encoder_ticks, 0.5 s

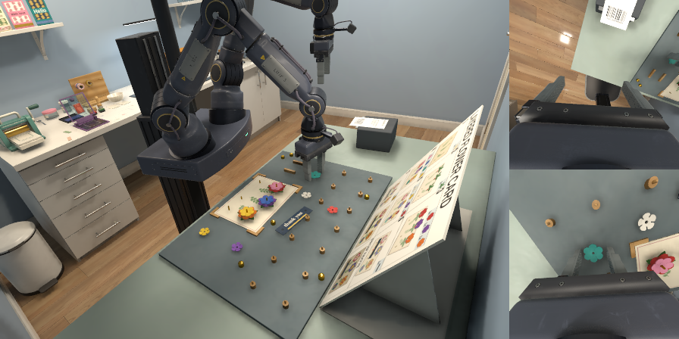R joints -24 48 -26 96 -2 41 37, 496 -156 23, 0 0 -100, -50 -87 0, 47. L joints -22 23 -9 89 -17 73 19, 469 162 228, 0 0 -100, 0 -100 0, 110. Torso joints 503. Base. Camera 653 -888 522, -37 76 -53, 92 36 -13
1774,2594,1758,3137,2024,2518,2474,47,1796,2315,1943,3063,1859,2881,2266,110,503,0,0,2048

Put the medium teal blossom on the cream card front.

1767,2580,1755,3136,2022,2534,2476,33,1796,2315,1943,3063,1859,2881,2266,110,503,0,0,2048
